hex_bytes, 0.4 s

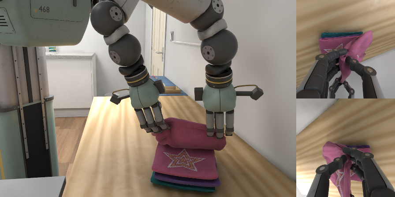R 196 240 570, 19 94 28, -18 31 -93, 1, tips 0 -5 143, 23 1 144, 0 14 148, -23 6 144. L 38 242 603, 39 89 23, 17 -31 93, 4, tips 0 7 143, 23 -5 144, 0 -15 147, -23 -8 145. Base. Camera 398, 1 27 96, 100 -3 0

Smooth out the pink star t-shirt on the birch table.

7EA9538D8800800800FED8008008008008008008008008008008008008466AC8C3800800800FFF800800800800800800800800800800800800800800800
